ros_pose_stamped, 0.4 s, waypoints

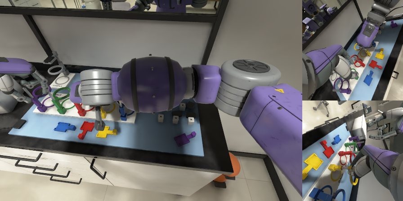R 409 238 128, 58 -2 -81, 5 100 0, 3, tips 15 34 124, 17 58 125, 7 45 64, -10 42 56. L 349 371 203, 0 0 -100, -84 55 0, 17, tips 15 -24 124, 15 -70 125, 7 -44 74, -10 -41 66. Base. Head 6 49. Camera 105 8 496, 65 7 -75, 10 -99 0
right_pose: {position: {x: 0.4092, y: 0.2381, z: 0.1284}, orientation: {x: 0.022, y: 0.952, z: -0.006, w: 0.307}}
right_gripper: {position: 0.0028}
right_thumb: {thumb_x: 0.0152, thumb_y: 0.0335, thumb_z: 0.1238}
right_index: {index_x: 0.0166, index_y: 0.0579, index_z: 0.1252}
right_middle: {middle_x: 0.0065, middle_y: 0.0448, middle_z: 0.0636}
right_ring: {ring_x: -0.0099, ring_y: 0.0424, ring_z: 0.0564}
left_pose: {position: {x: 0.3492, y: 0.3705, z: 0.2026}, orientation: {x: -0.475, y: 0.880, z: 0.002, w: 0.000}}
left_gripper: {position: 0.0174}
left_thumb: {thumb_x: 0.0151, thumb_y: -0.0243, thumb_z: 0.1241}
left_index: {index_x: 0.0151, index_y: -0.0697, index_z: 0.1254}
left_middle: {middle_x: 0.0065, middle_y: -0.0437, middle_z: 0.0741}
left_ring: {ring_x: -0.0100, ring_y: -0.0405, ring_z: 0.0658}
base: {forward: 0.0000, left: 0.0000, turn_left: 0.000}
head: {pan: 0.104, tilt: 0.853}

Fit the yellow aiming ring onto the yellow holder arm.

right_pose: {position: {x: 0.4094, y: 0.2375, z: 0.0996}, orientation: {x: 0.027, y: 0.923, z: -0.012, w: 0.384}}
right_gripper: {position: 0.0000}
right_thumb: {thumb_x: 0.0194, thumb_y: 0.0495, thumb_z: 0.1178}
right_index: {index_x: 0.0188, index_y: 0.0419, index_z: 0.1192}
right_middle: {middle_x: 0.0065, middle_y: 0.0448, middle_z: 0.0635}
right_ring: {ring_x: -0.0099, ring_y: 0.0433, ring_z: 0.0554}
left_pose: {position: {x: 0.3495, y: 0.3707, z: 0.2028}, orientation: {x: -0.475, y: 0.880, z: 0.001, w: 0.001}}
left_gripper: {position: 0.0172}
left_thumb: {thumb_x: 0.0153, thumb_y: -0.0244, thumb_z: 0.1241}
left_index: {index_x: 0.0149, index_y: -0.0694, index_z: 0.1253}
left_middle: {middle_x: 0.0057, middle_y: -0.0435, middle_z: 0.0738}
left_ring: {ring_x: -0.0100, ring_y: -0.0405, ring_z: 0.0659}
base: {forward: 0.0001, left: 0.0000, turn_left: 0.000}
head: {pan: 0.102, tilt: 0.850}
